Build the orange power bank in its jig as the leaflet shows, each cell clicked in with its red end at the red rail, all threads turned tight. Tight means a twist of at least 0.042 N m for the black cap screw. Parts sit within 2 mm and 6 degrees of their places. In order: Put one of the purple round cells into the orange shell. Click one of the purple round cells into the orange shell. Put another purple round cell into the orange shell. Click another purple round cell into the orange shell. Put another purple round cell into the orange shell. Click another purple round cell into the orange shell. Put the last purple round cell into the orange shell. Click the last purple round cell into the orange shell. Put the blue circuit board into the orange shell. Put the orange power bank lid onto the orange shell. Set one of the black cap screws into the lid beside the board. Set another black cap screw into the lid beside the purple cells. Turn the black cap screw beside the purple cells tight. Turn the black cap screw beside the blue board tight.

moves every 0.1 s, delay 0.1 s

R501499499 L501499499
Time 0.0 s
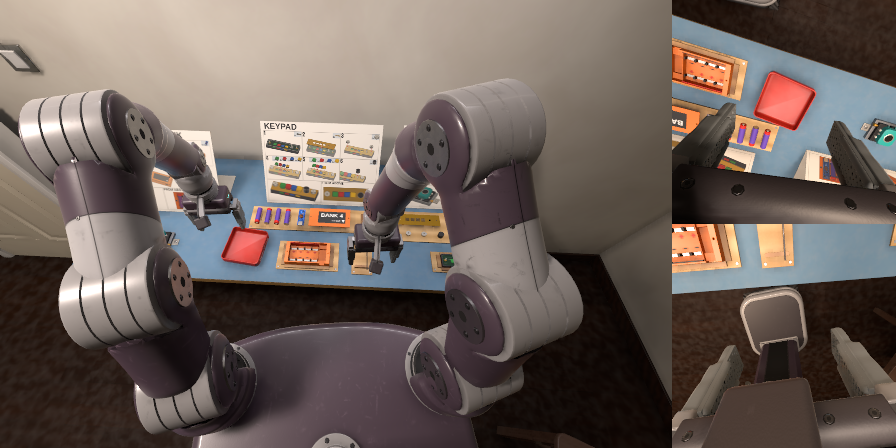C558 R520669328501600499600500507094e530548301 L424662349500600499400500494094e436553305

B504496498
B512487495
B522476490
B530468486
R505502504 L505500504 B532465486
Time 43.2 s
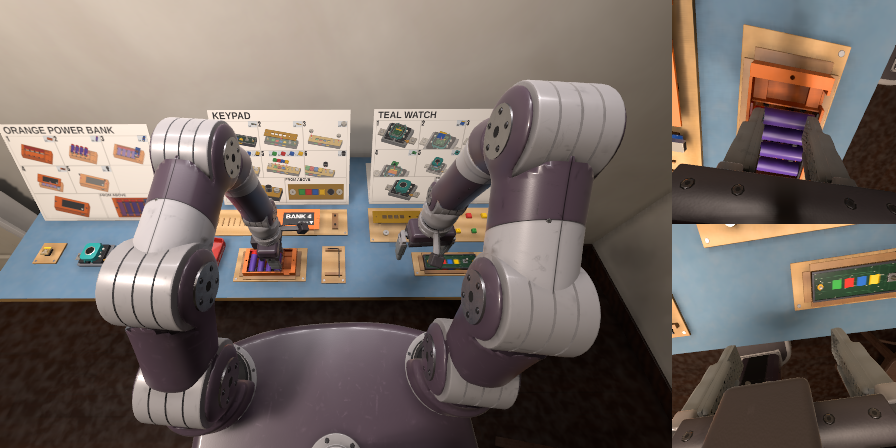C558 R550669332500600500600500507094e547548302 L456691339500600500501500400041e454569316

L500505500
L500506500
L499506500
hold
hold
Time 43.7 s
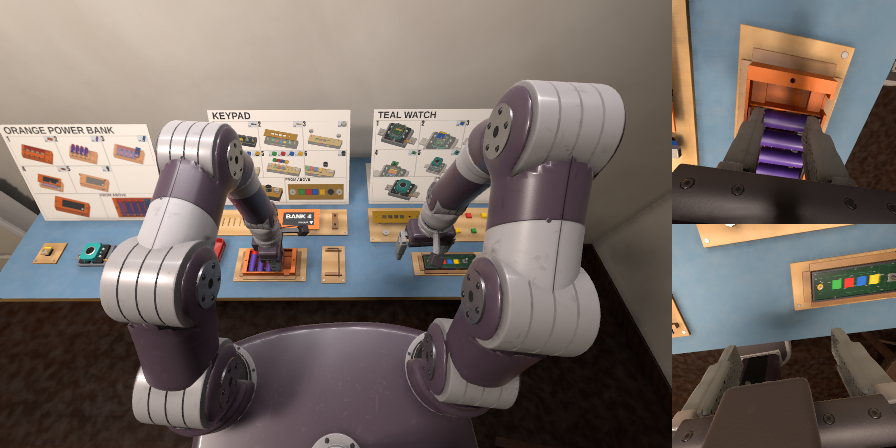C558 R550669332500600500600500507094e547548303 L455694339500600500501500400041e454571317

L497492504
L494481511
L488475524
L483477537500500500492
L479484545
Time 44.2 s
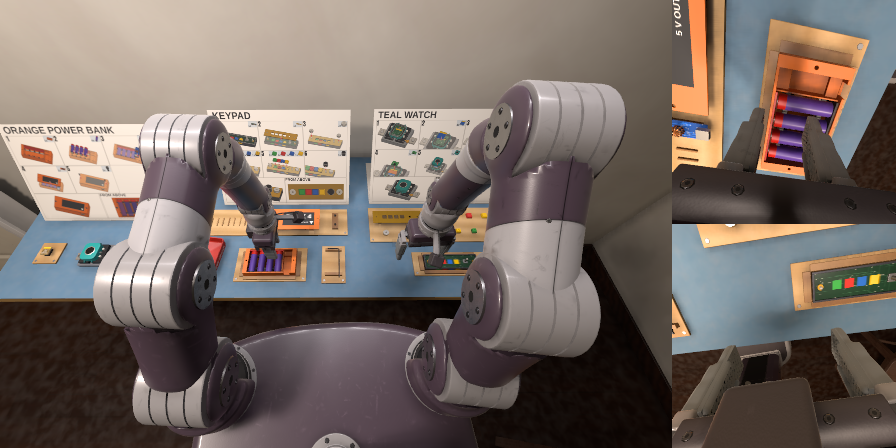C558 R550669332500600500600500507094e547548303 L452686347500600500501500400040e452567316

L478492548
L478500548
L479505545
L484510534
L490513521
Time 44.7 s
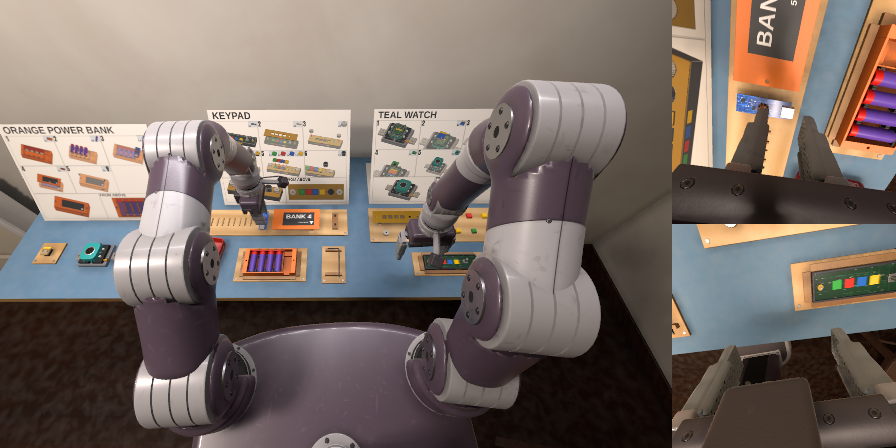C558 R550669332500600500600500507094e548548302 L440684372501600499501499400033e444576324

L495509510
hold
L500500499
hold
L500501500
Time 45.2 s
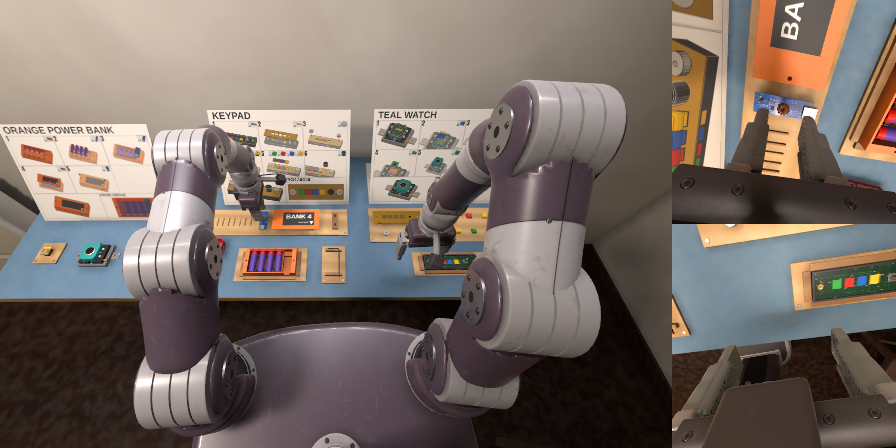C558 R550669332500600500600500507094e547548302 L438688376500600499501499400033e443582327

L500507500
L501513500501501500500
L501513499
L500511499
L500507499
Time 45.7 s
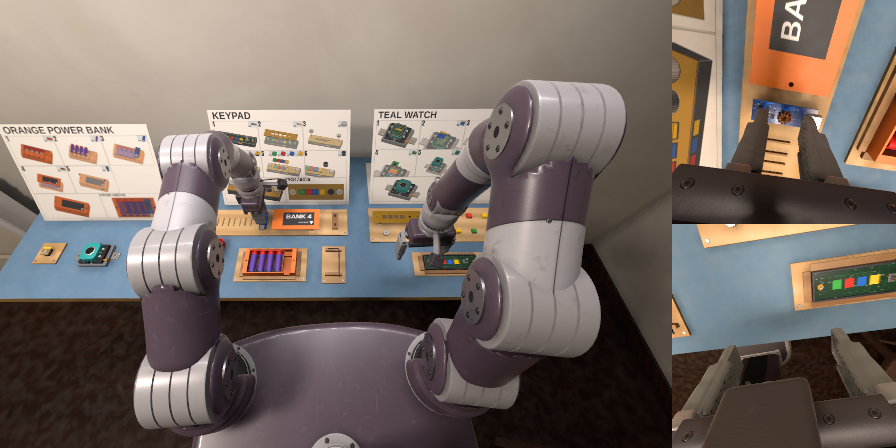C558 R550669332500600500600500507094e548548302 L438693376500600500500500400033e443585328

L500504499
hold
hold
L500501499500500500468
hold
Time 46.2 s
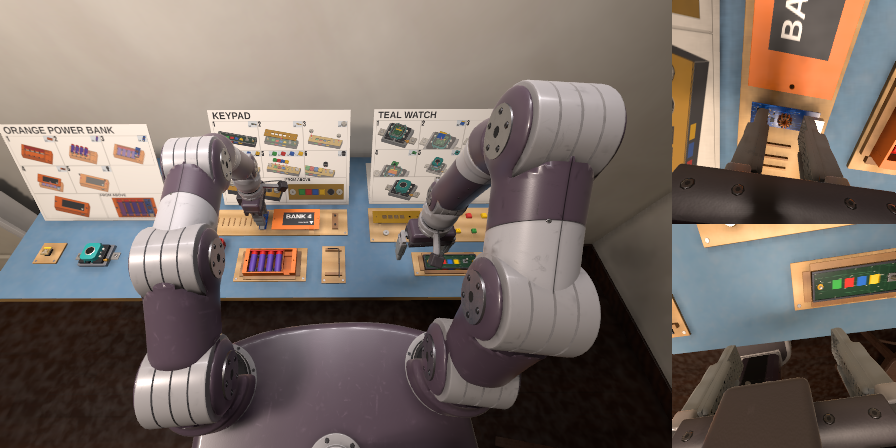C558 R550669332500600500600500507094e547548302 L438694377500600500500500400033e443587329

hold
hold
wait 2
L501490496
L504480492
L511475481
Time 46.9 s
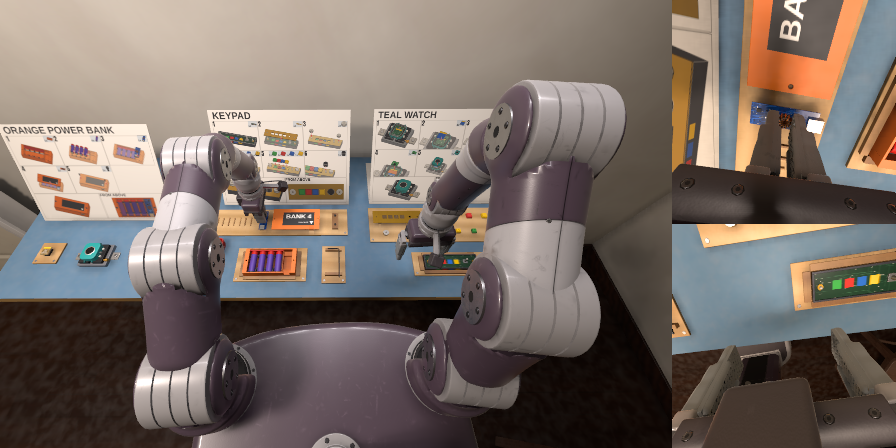C558 R550669332500600500600500507094e548548302 L439693376500600500500500400013e443586328

L517476470
L522482464
L524489461
L524495460
L523500460
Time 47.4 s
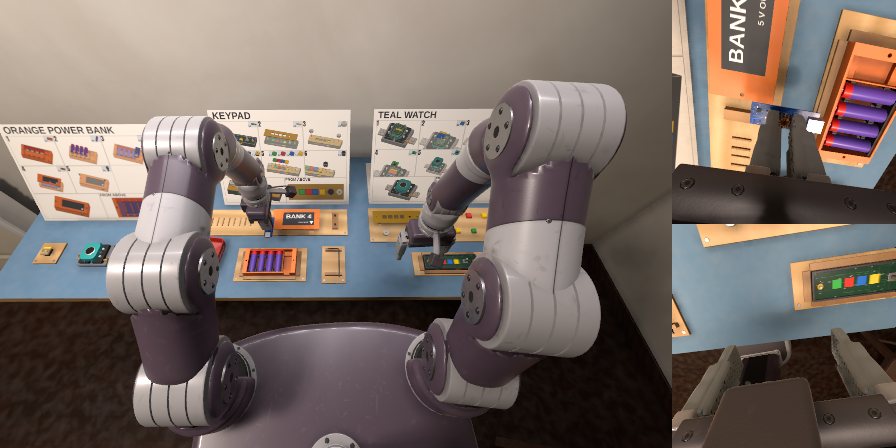C558 R550669332500600500600500507094e547548302 L448683361500600501500501400013e449570319

L523504460
L523507462
L518509470
L511510479
L505507489
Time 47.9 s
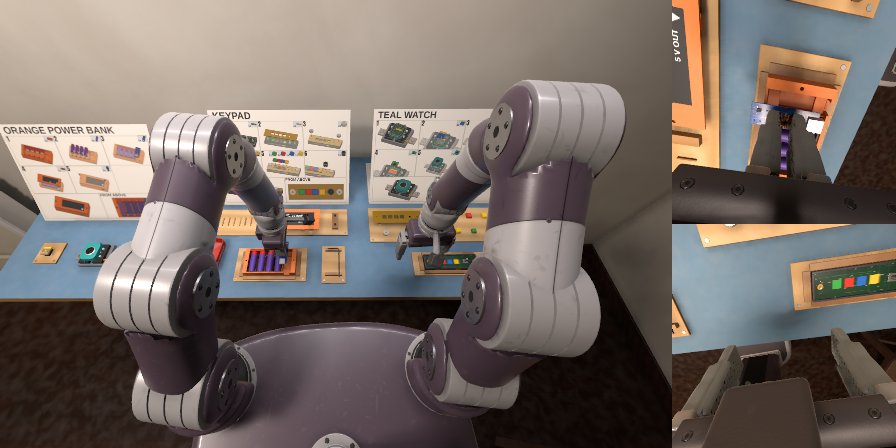C558 R550669332500600500600500507094e547548303 L460686342500600501500501400013e457566313

hold
hold
hold
L501503499500500505500
L502506499500500509500
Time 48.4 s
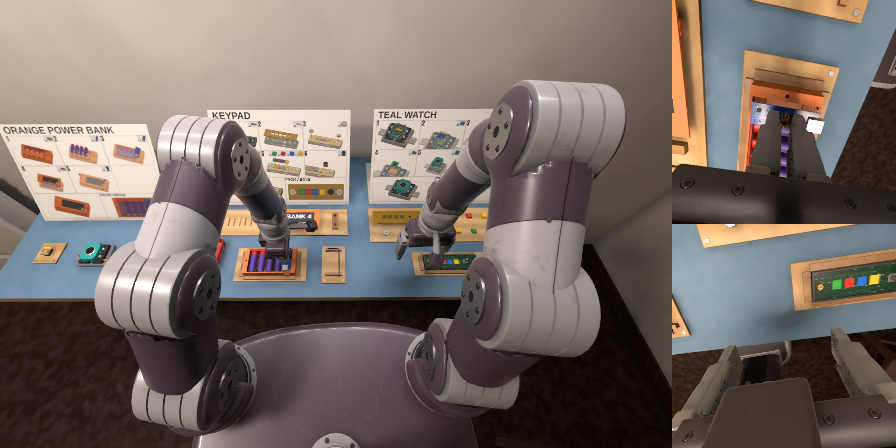C558 R550669332500600500600500507094e547548302 L461688339500600500500500400013e458566313

L501505500
L500504500500500502500
L500503499
L501502499
L502503498500500496500
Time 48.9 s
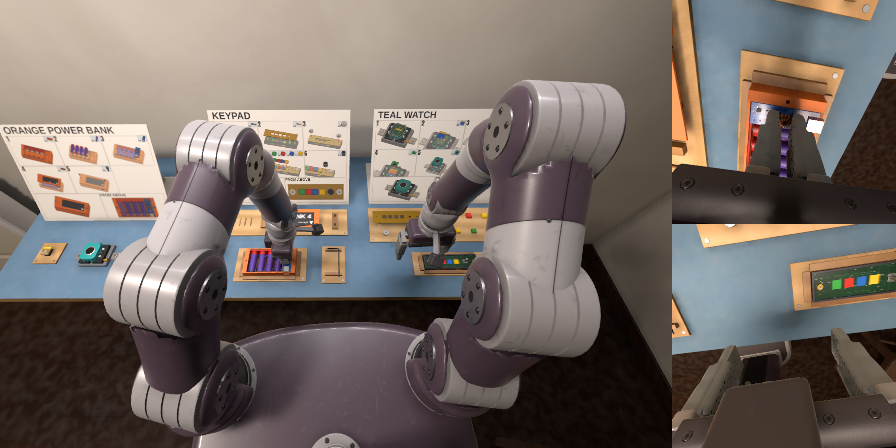C558 R550669332500600500600500507094e547548303 L462691339491600500500500400013e462569314

L501505499500500494500
L499506499500500494500
L499508499501500496500
L499509499
L500508499500500499500
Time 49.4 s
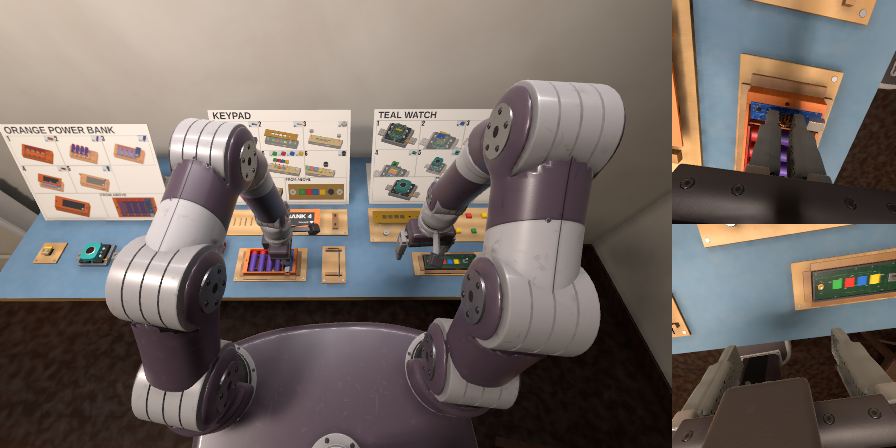C558 R550669332500600500600500507094e548548303 L462692340499600500500500400014e459570317

L500508499
hold
hold
L500503499
L500498499
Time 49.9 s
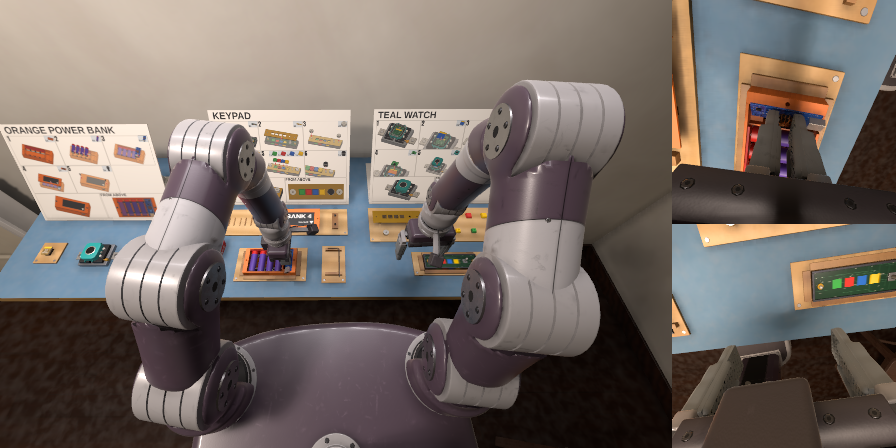C558 R550669332500600500600500507094e547548303 L462693340501600500500500400013e458570317

L501495499
L502492499
L504492499
L506495499
L507498499
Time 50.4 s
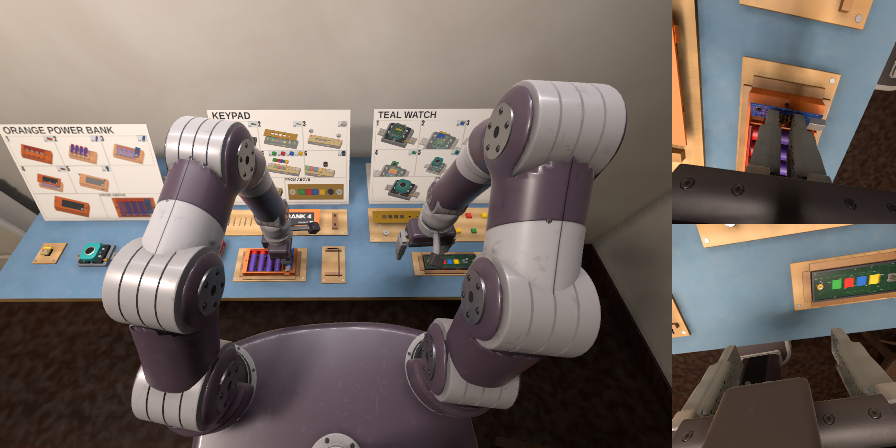C558 R550669332500600500600500507094e547548302 L463690339500600500500500400013e459568315

L506500500
L505501500
L504501499
L504502499
L504503499
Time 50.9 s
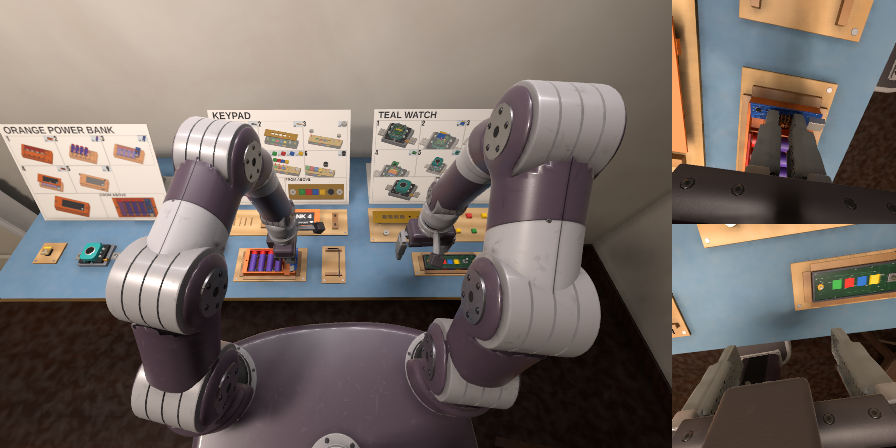C558 R550669332500600500600500507094e548548302 L466690339500600500500500400013e461568315

L503502499
hold
hold
L501502499
L501503499
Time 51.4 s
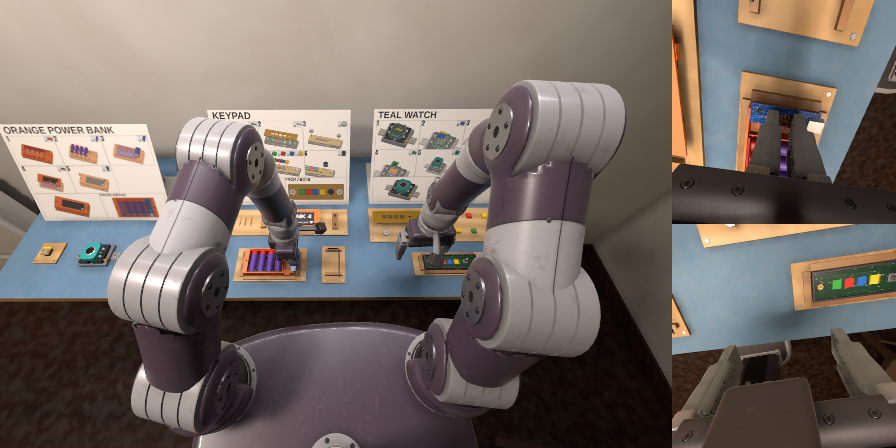C558 R550669332500600500600500507094e547548303 L467691339500600500500500400013e462569315

L501503499
L500503499
hold
L500502499
L499499499
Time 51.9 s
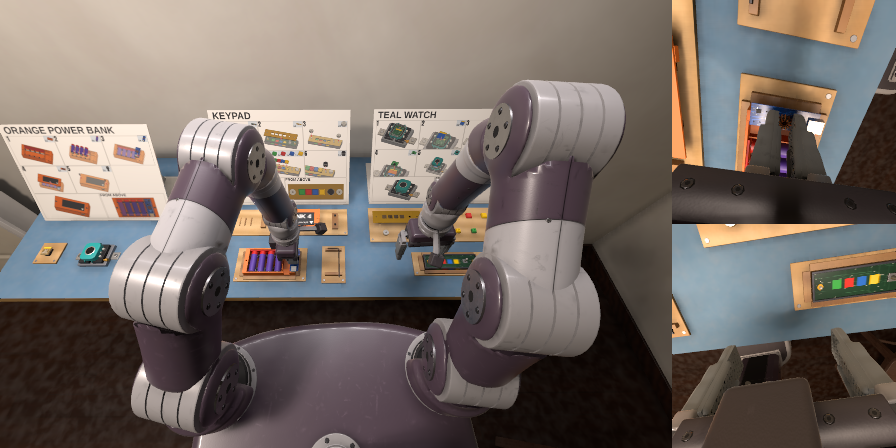C558 R550669332500600500600500507094e547548303 L467691340500600500500500400013e462569316

L497496499
L492494499
L488496499
L488499499
L490500499
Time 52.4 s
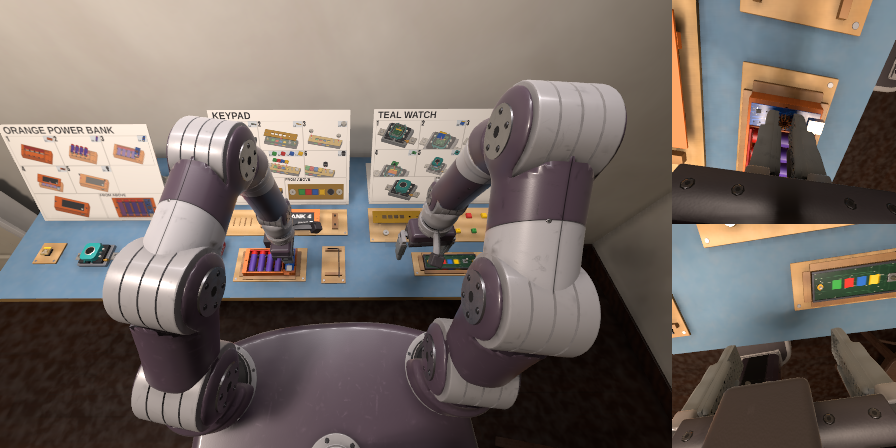C558 R550669332500600500600500507094e547548302 L463690339501600500500500400013e460568315

hold
hold
hold
L500500499500500505500
L499501499500500508500
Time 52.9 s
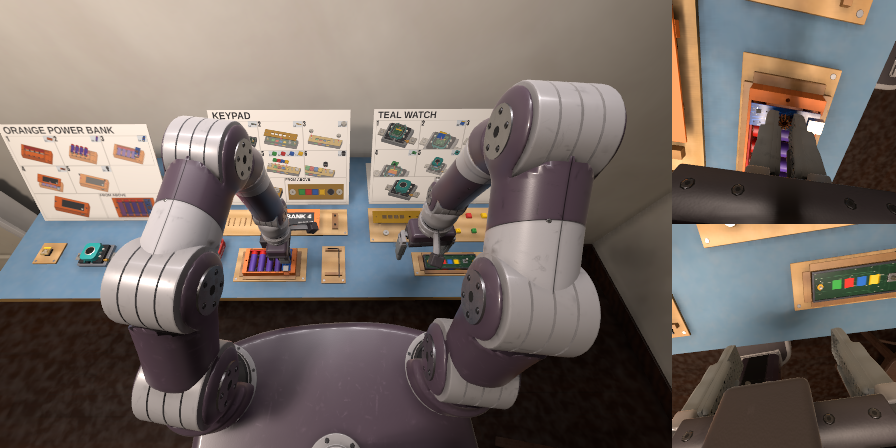C558 R550669332500600500600500507094e547548302 L462690339499600500500500400013e458568315

L499502500500500506500
L500502499
hold
hold
hold
L500500500
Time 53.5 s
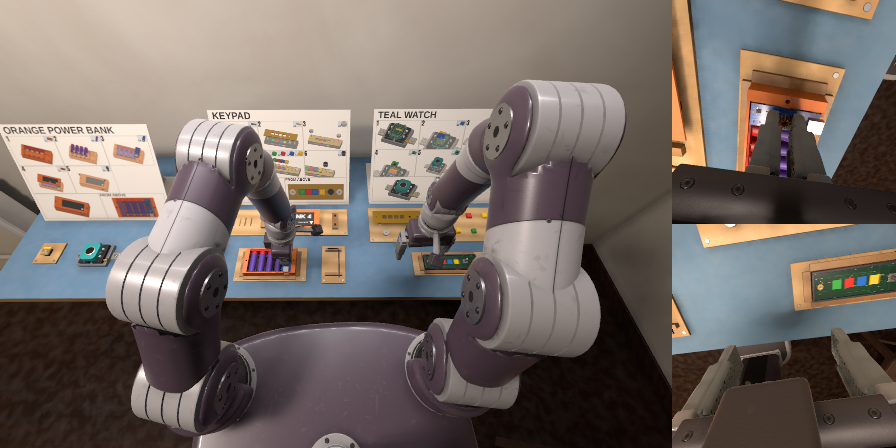C558 R550669332500600500600500507094e547548302 L461691339492600500500500400013e461569315

L500501500
L500502499500500499500
L500502499500500498500
L500502499500500497500
L500502499500500496500
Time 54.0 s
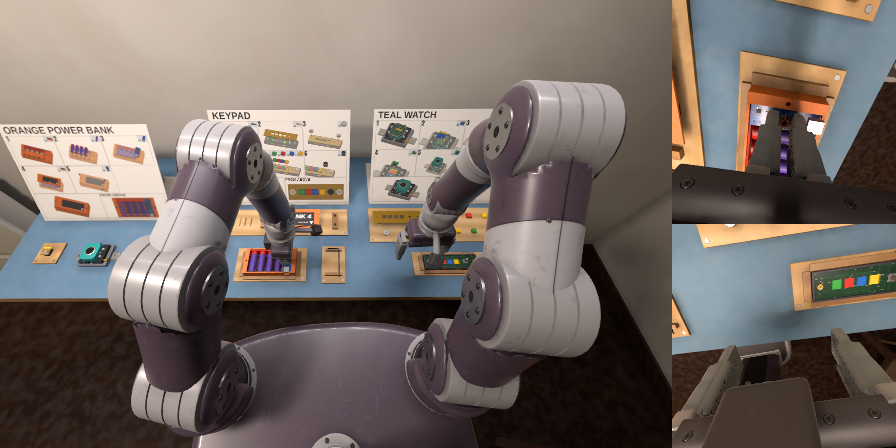C558 R550669332500600500600500507094e547548302 L461692339494600500500500400013e461570316

L500503499500500496500
L500504500500500496500
L500504500
L499504499
L499502498501500500500
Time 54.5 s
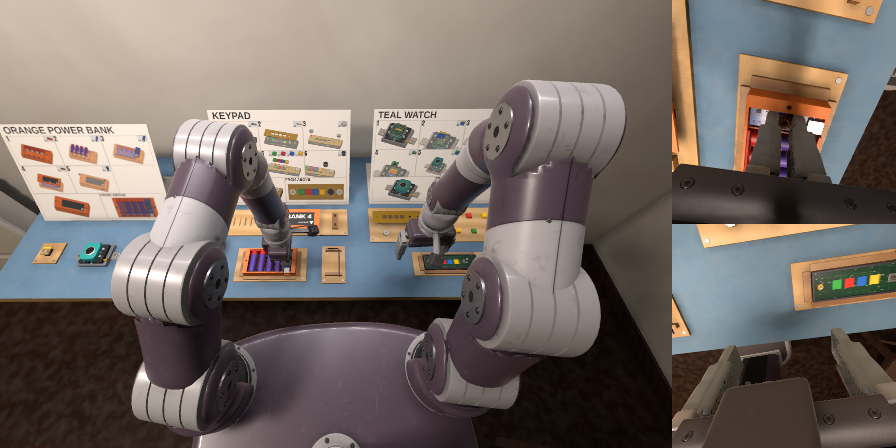C558 R550669332500600500600500507094e547548302 L462694339500600500500500400013e459571318

L500500499
hold
hold
L499500499500500500510
L499500499500500500508
hold
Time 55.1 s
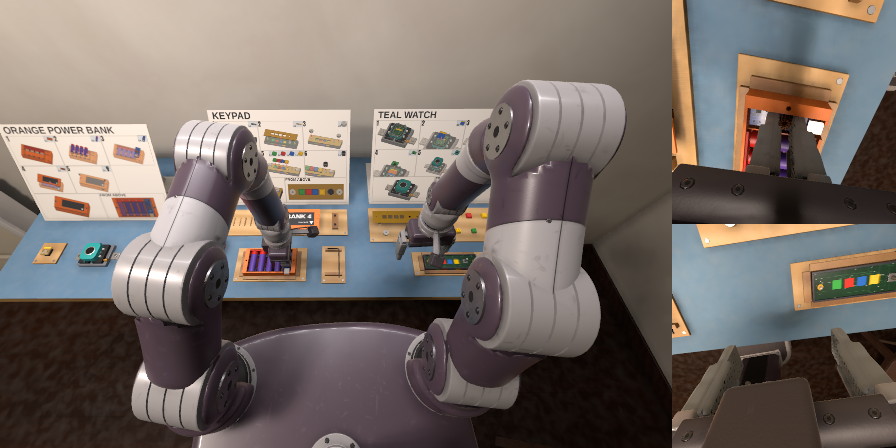C558 R550669332500600500600500507094e547548302 L461695339500600500500500400013e458572318

hold
hold
hold
L501489503
L501478510
L502474523
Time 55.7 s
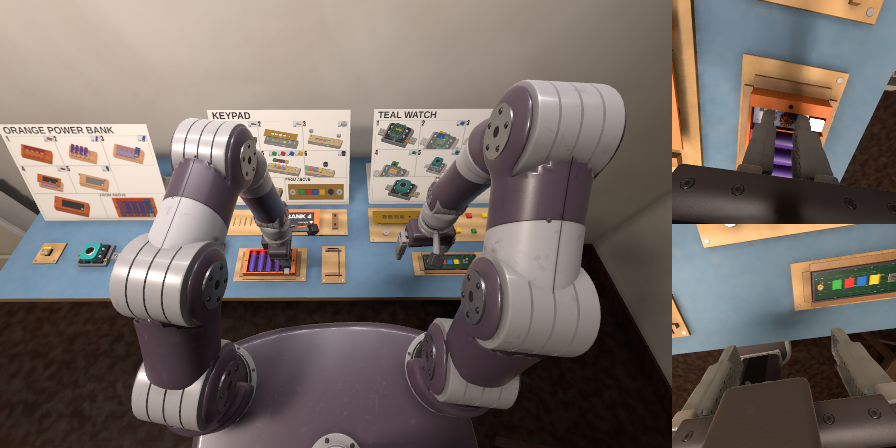C558 R550669332500600500600500507094e547548302 L462692340500600500500500400021e458571317

L504477537500500500540
L505484545500500500540
L505492549500500500540
L505499549500500500533
L505505546
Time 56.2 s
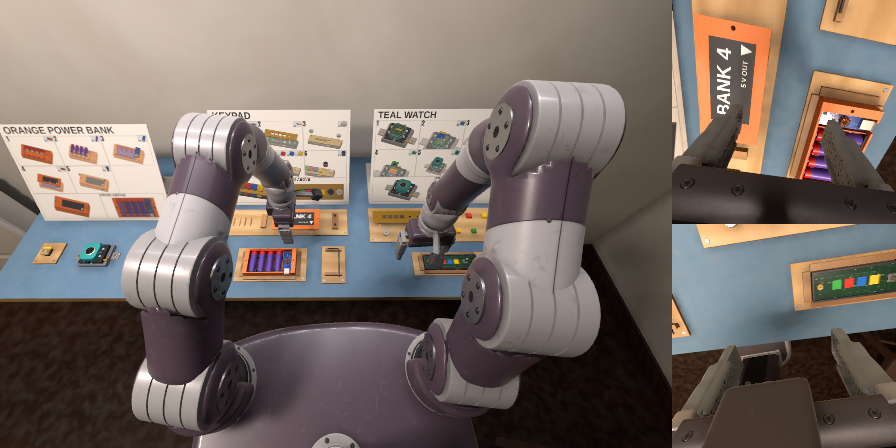C558 R550669332500600500600500507094e547548302 L464683363500600499500499400094e458570320

L504511534
L502514521
L500509509
L500502503
hold
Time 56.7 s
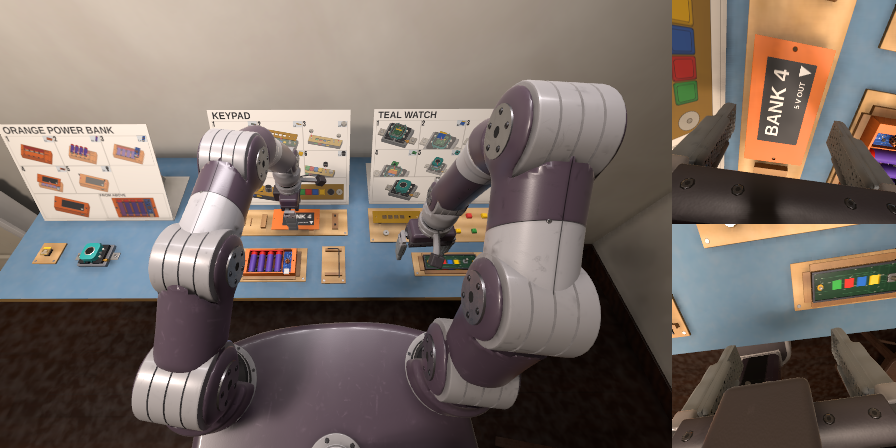C558 R550669332500600500600500507094e547548302 L465688376500600499500499400094e459583327

hold
L499507499
L499514500
L499514500
L500511499
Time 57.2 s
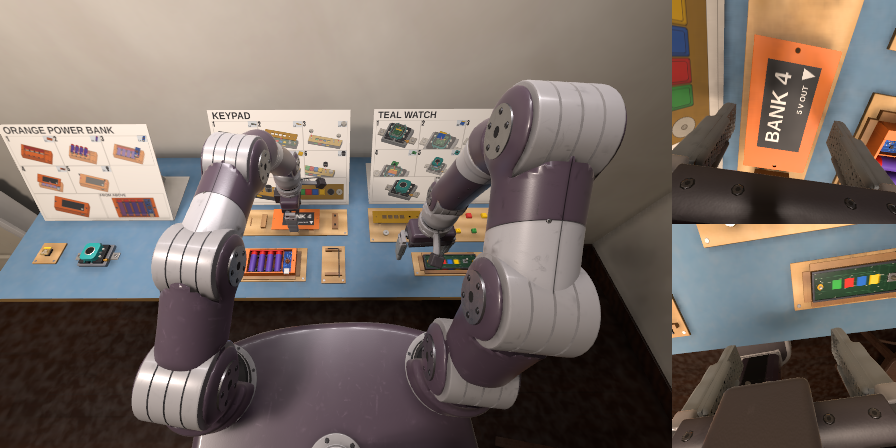C558 R550669332500600500600500507094e547548302 L465692377500600500500500400094e459585328

L500507499
L500504499
hold
hold
L499499500500499500476
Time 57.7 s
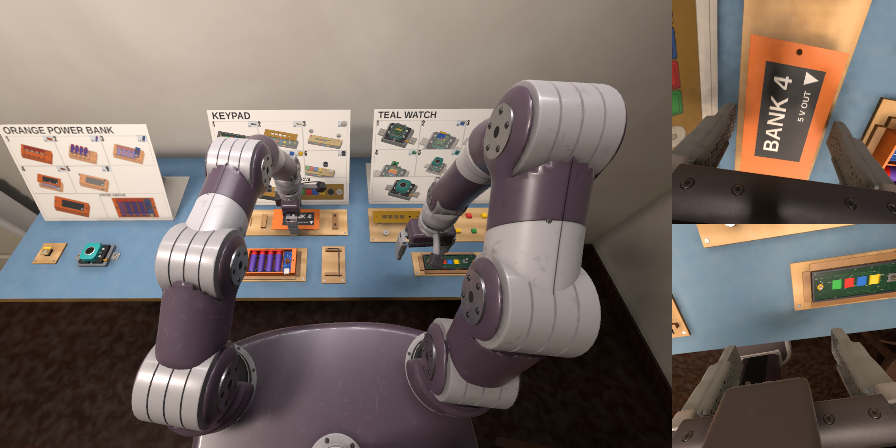C558 R550669332500600500600500507094e547548302 L465695377500600500500500400094e459588329

hold
L500499499
hold
hold
L500499499501500500492
hold
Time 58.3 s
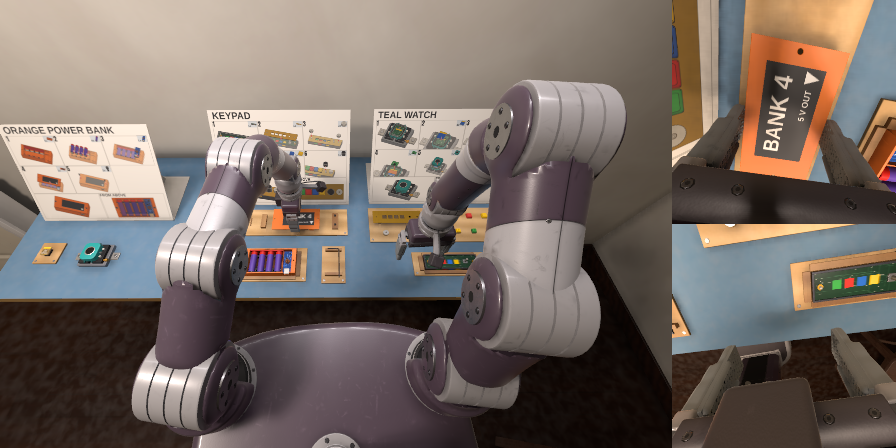C558 R550669332500600500600500507094e547548302 L465695377500600500501500400077e459588329

hold
hold
L498487495
L495476489
L489473475
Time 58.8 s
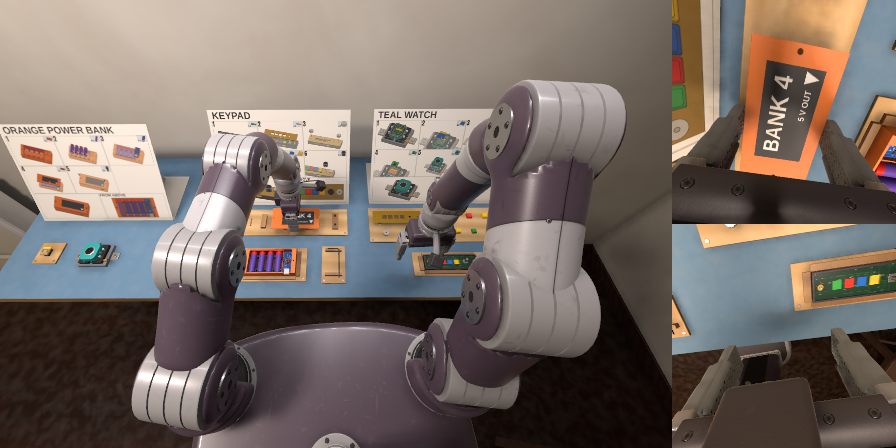C558 R550669332500600499600500507094e547548302 L465692375500600501501501400077e459586328

L483477461499500500500
L480485453
L479495450
L479503449
L480507451
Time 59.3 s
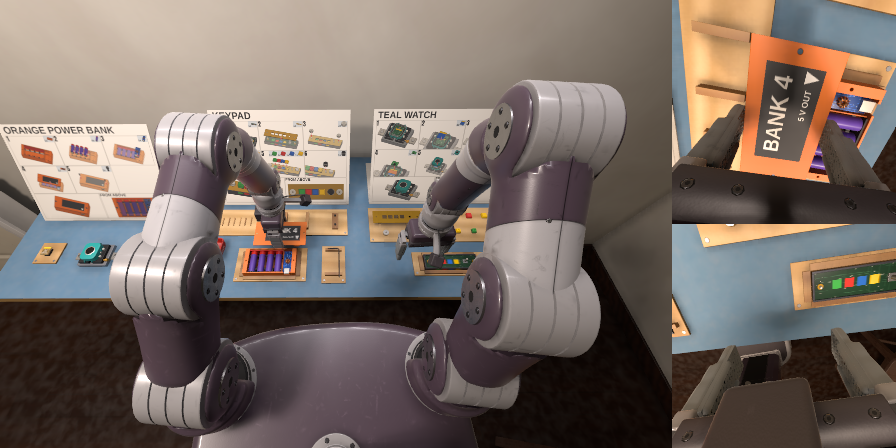C558 R550669332500600500600500507094e547548302 L456685354500600501501501400077e454569319

L484511461499499500500
L489512474
L495507487
hold
hold
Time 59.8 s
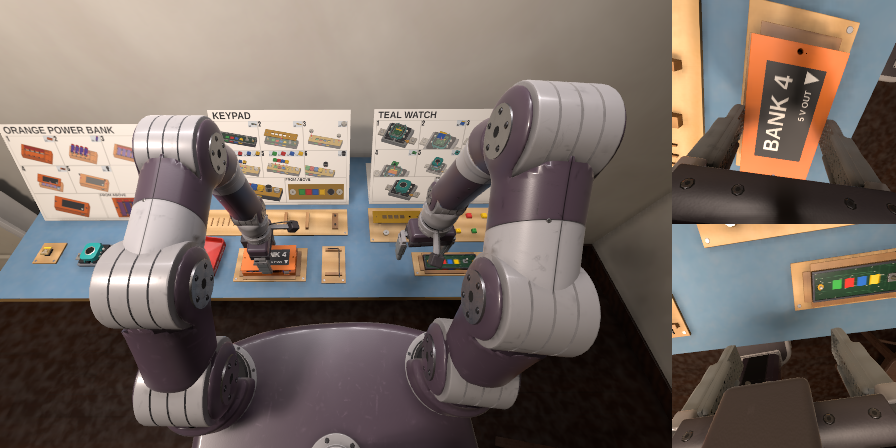C558 R550669332500600500600500507094e548548302 L450690339500600500502500400077e450567315

L500499499
L499500499
L499503499
L499505499
L500505499
Re500500499 L500504499e500503506
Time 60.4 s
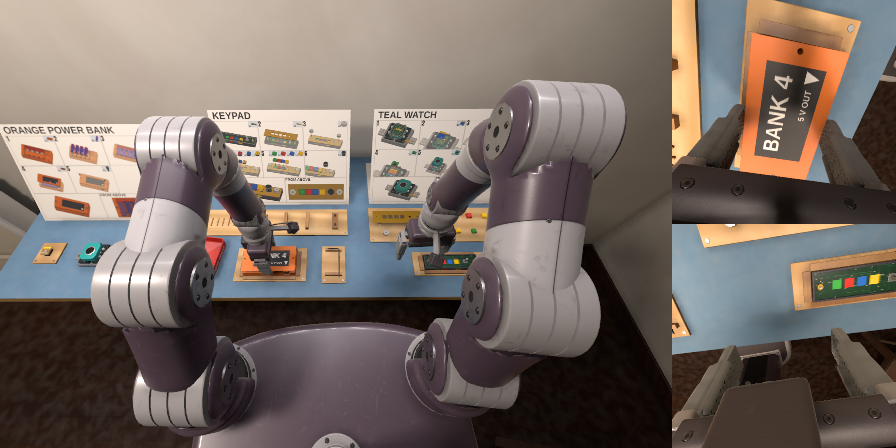C558 R550669332500600500600500507094e547548302 L450691339500600500502500400077e449568316

hold
hold
hold
L500501499
L500502499
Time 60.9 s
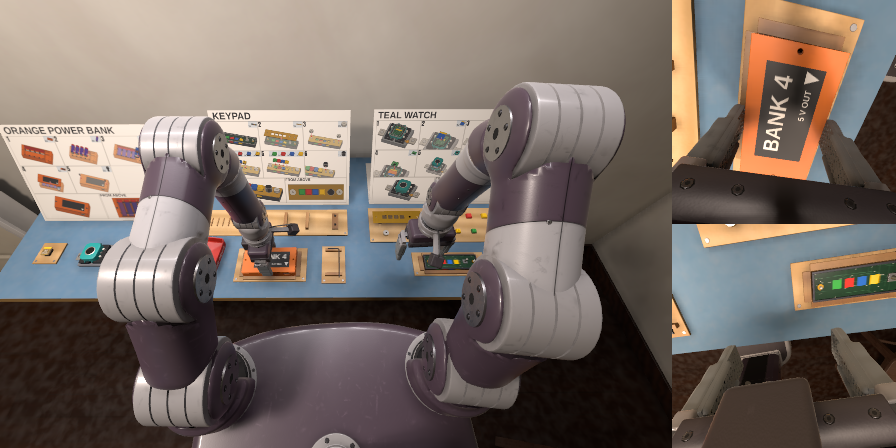C558 R550669332500600500600500507094e547549302 L450693339500600500502500400077e449569317

hold
L500501500500500500510
hold
hold
hold
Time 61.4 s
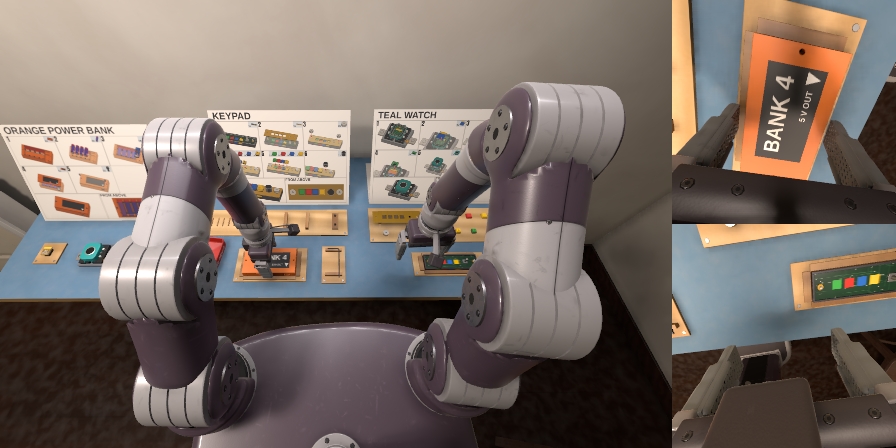C558 R550669332500600500600500507094e547549302 L450694339500600500502500400087e449570318

hold
L500499499500500500491
hold
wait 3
L500499499501500500510
hold
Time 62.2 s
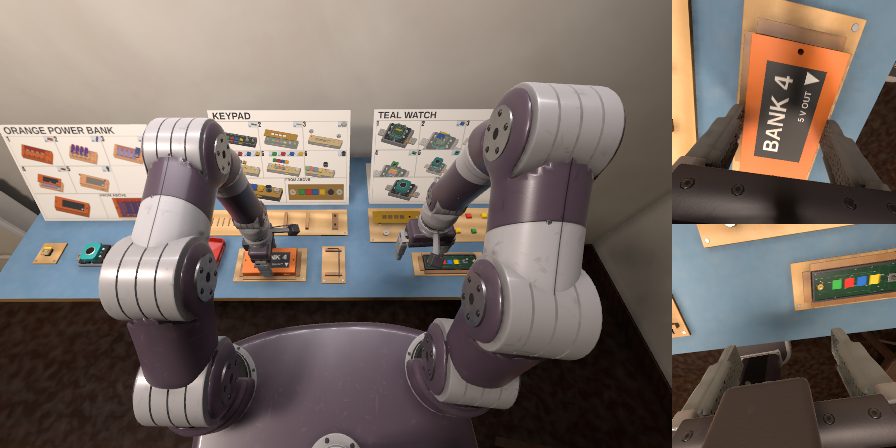C558 R550669332500600500600500507094e547549302 L450694339500600500502500400079e449570318

hold
hold
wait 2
L504490502
L510481507
L520479514
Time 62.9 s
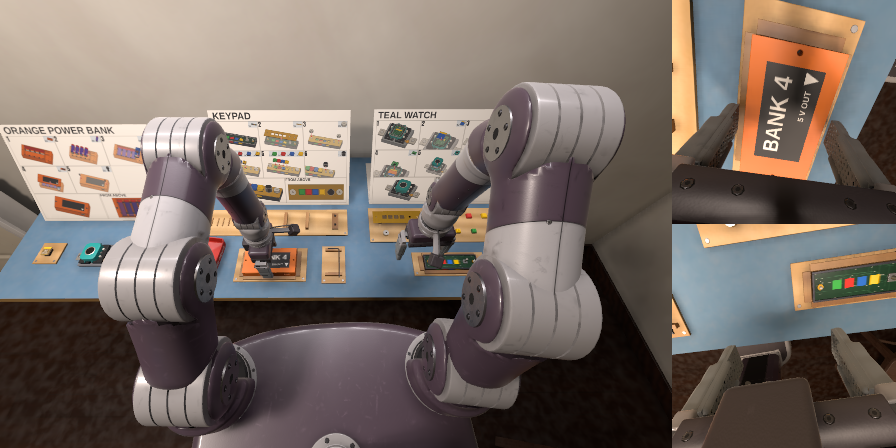C558 R550669332500600500600500507094e548549302 L450692339500600500502500400089e450569317

L531482521500500500460
L537488525499501500460
L538493527500501500460
L538497527500500499475
L538500527
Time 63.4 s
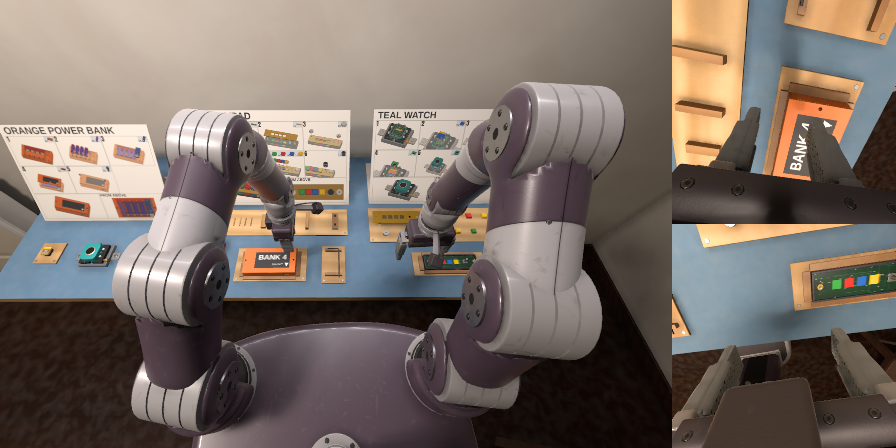C558 R550669332500600500600500507094e547549302 L466684351499600500501500400044e460567317

L539502527
L539504527
L538508526
L536511525
L527513519
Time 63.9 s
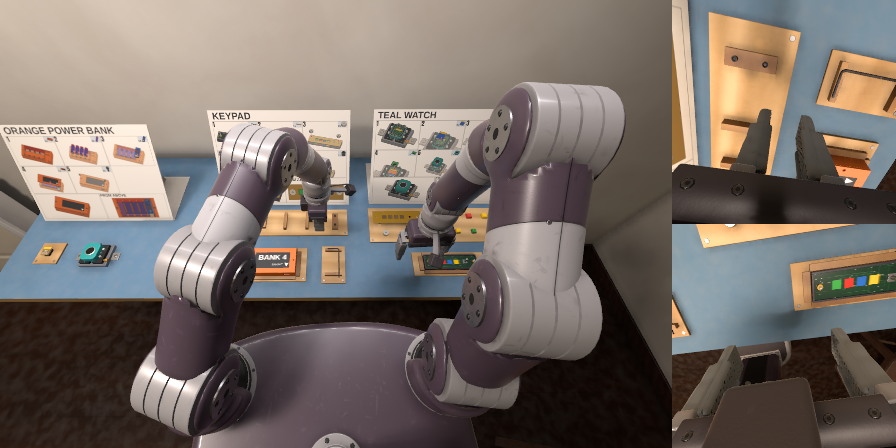C558 R550669332500600500600500507094e547549302 L487686367499600499501499400028e472578322

L516513511
L507509505
L502503501
hold
hold
